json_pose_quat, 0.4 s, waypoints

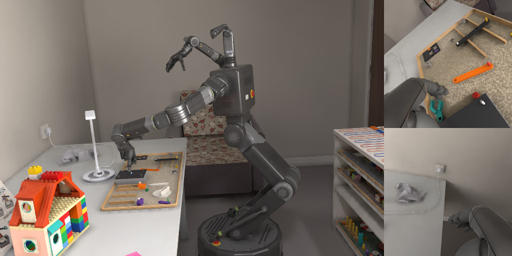R 461 -225 478, -5 41 -91, 99 12 0, 96, tips 15 -12 123, 21 106 124, 4 106 125, -13 107 122, -28 104 102. L 391 495 73, -4 1 -100, -38 92 3, 96, tips 15 12 123, 23 -105 124, 6 -106 125, -10 -40 66, -22 -39 60. Base. Camera -648 1992 696, 41 -88 -24, -91 -40 -7
{"right": {"position": [0.461, -0.225, 0.478], "rotation": [0.159, -0.648, -0.731, -0.139], "gripper": 0.096, "thumb": [0.015, -0.012, 0.123], "index": [0.021, 0.106, 0.124], "middle": [0.004, 0.106, 0.125], "ring": [-0.013, 0.107, 0.122], "little": [-0.028, 0.104, 0.102]}, "left": {"position": [0.391, 0.495, 0.073], "rotation": [0.017, 0.193, -0.981, -0.011], "gripper": 0.096, "thumb": [0.015, 0.012, 0.123], "index": [0.023, -0.105, 0.124], "middle": [0.006, -0.106, 0.125], "ring": [-0.010, -0.040, 0.066], "little": [-0.022, -0.039, 0.060]}, "base": [0.000, 0.000, 0.000]}

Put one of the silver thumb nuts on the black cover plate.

{"left": {"position": [0.405, 0.484, 0.074], "rotation": [-0.021, 0.309, -0.951, -0.003], "gripper": 0.065, "thumb": [0.015, -0.009, 0.124], "index": [0.024, -0.086, 0.126], "middle": [0.006, -0.088, 0.125]}}
